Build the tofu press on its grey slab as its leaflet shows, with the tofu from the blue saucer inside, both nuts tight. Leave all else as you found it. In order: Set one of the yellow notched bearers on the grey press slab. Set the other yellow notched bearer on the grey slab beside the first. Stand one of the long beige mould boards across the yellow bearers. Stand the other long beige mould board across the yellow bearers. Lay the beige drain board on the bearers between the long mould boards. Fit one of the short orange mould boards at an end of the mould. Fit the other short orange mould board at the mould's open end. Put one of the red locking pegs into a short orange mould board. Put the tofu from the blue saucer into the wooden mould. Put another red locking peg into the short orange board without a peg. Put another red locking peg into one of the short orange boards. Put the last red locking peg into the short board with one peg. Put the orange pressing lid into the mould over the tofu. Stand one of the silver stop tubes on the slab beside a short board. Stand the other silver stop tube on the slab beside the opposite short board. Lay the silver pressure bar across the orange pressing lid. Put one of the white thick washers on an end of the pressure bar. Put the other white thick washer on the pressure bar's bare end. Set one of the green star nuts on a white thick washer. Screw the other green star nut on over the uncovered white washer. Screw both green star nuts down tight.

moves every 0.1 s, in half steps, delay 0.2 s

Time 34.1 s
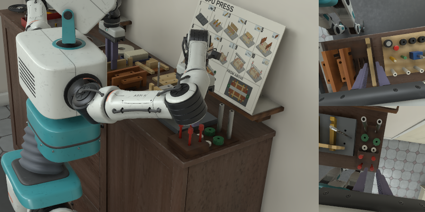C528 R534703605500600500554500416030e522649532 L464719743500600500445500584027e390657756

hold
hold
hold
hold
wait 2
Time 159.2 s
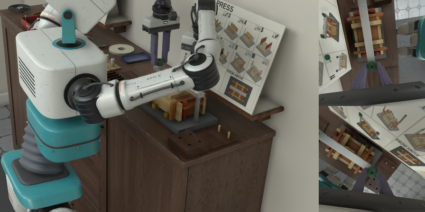C528 R542692645500600500586500449032e535645574 L510692695500600500416500445033e440613718

R500502500500596500500 L500500500500596500500
R500502500500610500500e491480496 L500500500500610500500
R500502500500616500500 L500500500500616500500
R500502500500616500500 L500500500500616500500
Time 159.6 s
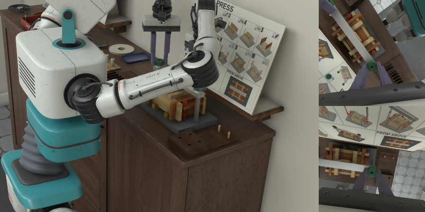C528 R542692645500600500546500411032e534643573 L510692695500600500400500498033e441617722

R500502500500616500500 L500500500500616500500
R500502500500618500500e489478497 L500500500498616501500
R500502500500618500500 L500500500498618501500
R500502500500616500500 L500500500500618500500e509524516
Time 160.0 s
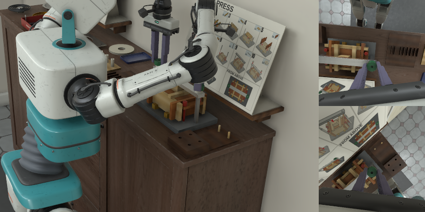C528 R542692645500600500461500408032e532640573 L510692695500600500435500576033e443624729

R500502500500616500500 L500500500500616500500
R500502500500618500500e487478499 L500500500498616501500
R500502500500618500500 L500500500500618500500
R500502500500616500500 L500500500500618500500
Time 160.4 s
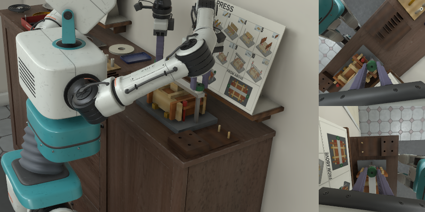C528 R542692646500600500404500472032e530635572 L510692695500600500517500598033e445630733

R500502500500616500500e485476500 L500500500500616500500e509520510
R500502500500618500500 L500500500500616500500
R500502500500618500500 L500500500500616500500
R500502500500616500500e480474503 L500500500501618502500
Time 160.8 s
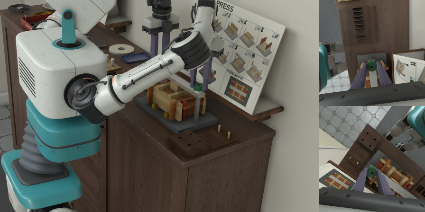C528 R542692646500600500417500556032e527630572 L510692695500600500587500549033e448635735

R500502500500616500500 L500500500500618500500
R500502500500618500500 L500500500500616500500e507516504
R500502500500618500500 L500500500500616500500
R500502500500616500500 L500500500500618500500
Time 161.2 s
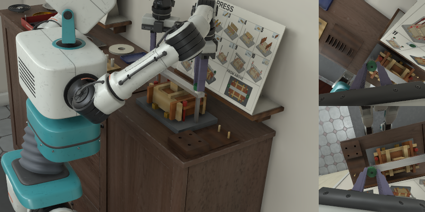C528 R542692646500600500491500600032e523624573 L510692695500600500593500464033e450641737

R500502500498616501500e488486508 L500500500500618500500e504508501
R500502500498614501500e499500502 L500500500500614500500e499494498
R500502500500598500500 L500500500500598500500
R500502500500576500513 L500500500500576500511
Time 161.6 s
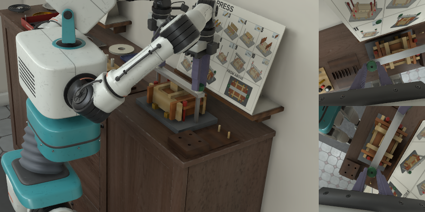C528 R542692646500600500571500570032e519620574 L510693695500600500531500405033e451644738

R500502500498550501500 L500500500500550500500
R500502500498526501500 L500500500500528500500
R500500500500512500500
R500498500
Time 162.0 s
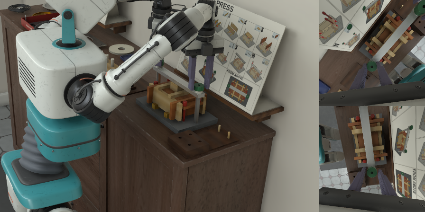C528 R542693645500600500596501527045e517618575 L510693695500600500482500402039e452645738

hold
hold
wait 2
R500500500500464500500 L500500500500466500500
R500500500500428500500 L500500500500430500500e493482496
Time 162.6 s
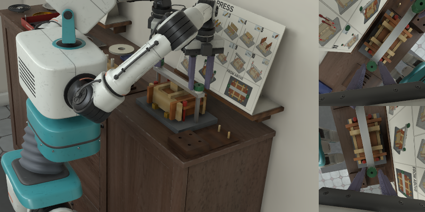C528 R542692646500600500597500524045e517618575 L510693695500600500480500402044e452645738

R500500500500404500500 L500500500500406500500
R500500500500390500500 L500500500500390500500
R500500500500384500500 L500500500500384500500
R500500500500384500500 L500500500500384500500e492476494
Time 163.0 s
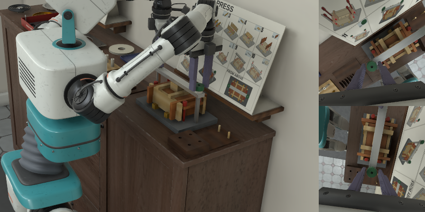C528 R542692646500600500576500565045e520622574 L510693695500600500524500403044e451642738

R500500500500384500500 L500498500500384500500
R500502500500384500500 L499500498500382500500
R500502500500384500500 L500500500500382500500e489476491
R500500500500384500500 L500500500500384500500
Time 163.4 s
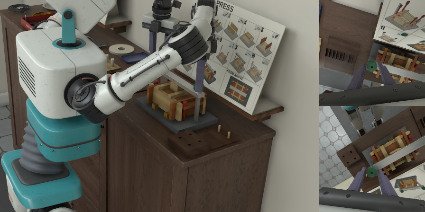C528 R542692646500600500499500600045e525627573 L510692695500600500590500456044e449638736

R500498500500382500500e512518499 L500500500499384498500
R500500500500382500500 L500500500499382498500
R500502500501384502500 L500498500500382500500e488472487
R500502500501384502500 L500500500500384500500
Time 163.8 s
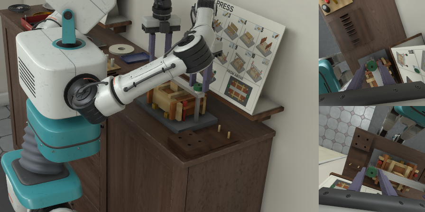C528 R542692645500600500422500563045e528633572 L510693695500600500591500542044e447633734

R502500499500384500500 L500500500500384500500
R500500500500384500500e507516502 L500500500500384500500e489472482
R500500500500382500500 L500500500500384500500
R500500500500382500500 L500500500500382500500
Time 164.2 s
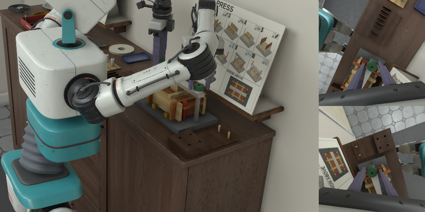C528 R543692645500600500402500480045e531638572 L510693695500600500525500597044e445627732

R500500500500384500500 L500500500500382500500e487470477
R500500500500384500500 L501500502502384499500
R498500501500382500500e505512505 L500498500502384499500
R500500500500382500500 L500500500500384500500
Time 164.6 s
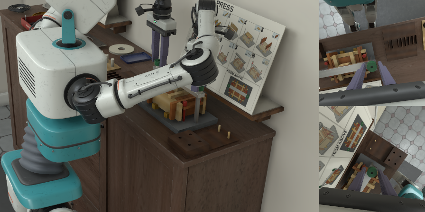C528 R543692646500600500453500412045e533642573 L510693695500600500441500581044e442621727

R500500500500384500500e503504503 L500500500500384500500e493484483
R500500500500388500500e498494501 L500500500500386500500e499498496
R500500500499402498500 L500500500500402500500
R501500502499424498460 L500500500500424500460
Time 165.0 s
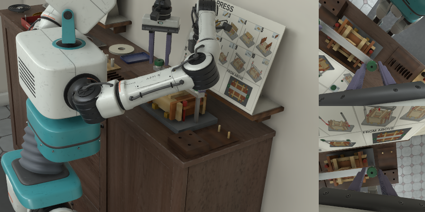C528 R542692645500600500539500408045e534645573 L510693695500600500400500506044e441616722

R500500500500450500460 L500498500500452500460
R500500500500474500460 L500500500500474500460
R500500500500490500460 L500500500500488500500
R500500500500496500490 L500500500500496500463
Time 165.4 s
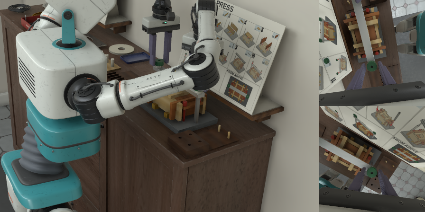C528 R543692646500600500583500445042e535645574 L510692695500600500413500450044e440614719

R500502500500500500490
R500502500500500500490
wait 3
R500502500500534500500 L500500500500536500500
R500502500500572500500e495486497 L500500500500572500500
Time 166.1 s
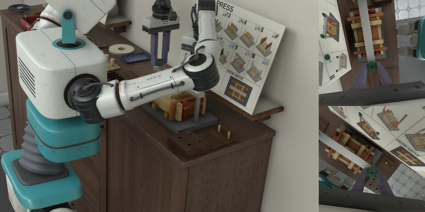C528 R542692646500600500586500449033e535646574 L510692695500600500416500445033e440614719

R500502500500596500500 L500500500500596500500
R500502500500610500500 L500502500500610500500
R500502500500616500500e491480498 L500502500500616500500
R500502500500616500500 L500502500500616500500
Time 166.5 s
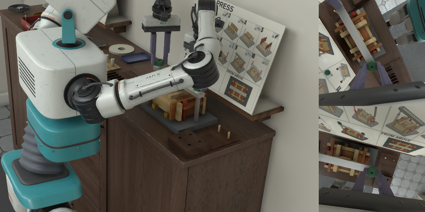C528 R543692646500600500555500417033e534643573 L510692695500600500401500488033e441617723

R500502500500616500500 L500502500500616500500
R500502500500618500500 L500502500500616500500
R500502500500618500500e489478497 L500502500500616500500
R500502500500618500500 L500502500500618500500
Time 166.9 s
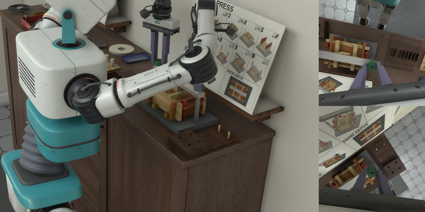C528 R543692645500600500471500404033e532640573 L510693695500600500427500568033e443624729

R500502500500616500500 L500502500500618500500e510524514
R500502500500616500500 L500502500501616502500
R501502502500618500500e485476500 L500502500501616502500
R501502502500618500500 L500502500500618500500
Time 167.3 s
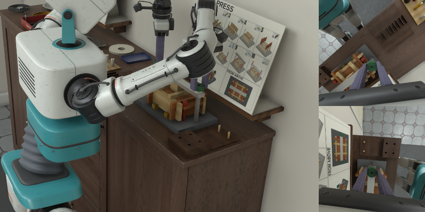C528 R542692645500600500408500462033e530635572 L510693695500600500507500600033e445630733

R501502502500616500500 L500502500500618500500e509522510
R501502502500616500500 L500502500500616500500
R501502502500618500500 L500502500500616500500
R500502500500618500500e480474502 L500502500500618500500
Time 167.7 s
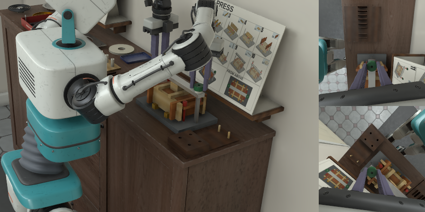C528 R542692645500600500412500547033e527630572 L510693695500600500581500558033e448635736

R500502500500616500500 L500502500500618500500e507518504
R502502499500616500500 L500502500500616500500
R502502499500618500500 L500502500500616500500
R502502499499618498500 L500502500500618500500
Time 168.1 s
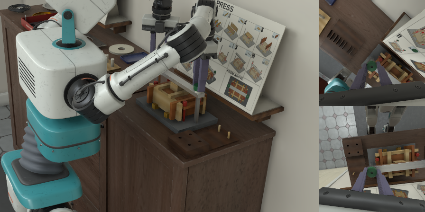C528 R542692645500600500480500598033e523625573 L510693695500600500597500474033e450640737

R502502499499616498500e485482506 L500502500500618500500e504506501
R502502499500614500500e495494504 L500502500500614500500e498492499
R502502499500598500500e501500502 L500502500500598500500
R502502499500576500512 L500502500500576500511
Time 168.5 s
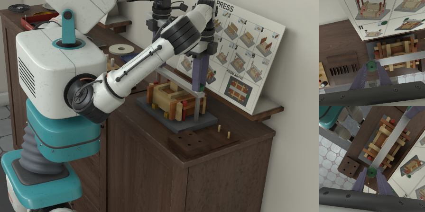C528 R542693646500600500563500577033e519620574 L510693695500600500541500409033e451644738

R502502499498550501500 L500502500500550500500
R502502499498528501500 L500502500500528500500
hold
L500498500500502500500
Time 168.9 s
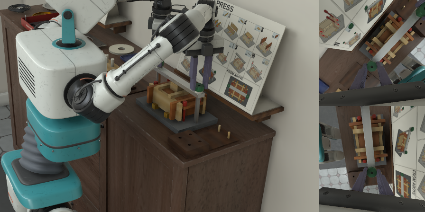C528 R543693645500600500596500529043e518619575 L510693695500600500484500401039e452645738

hold
hold
hold
hold
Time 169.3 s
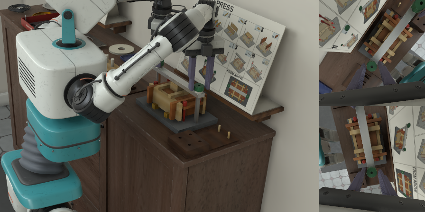C528 R543693646500600500597500525045e518619575 L510693695500600500479500402044e452645738

R498500501500466500500
R498500501500430500500 L500500500500494500500
R500500500500404500500 L500500500500466500500
R502500499500390500500 L500500500500434500500
R500500500502384499500 L500500500500408500500e491480496
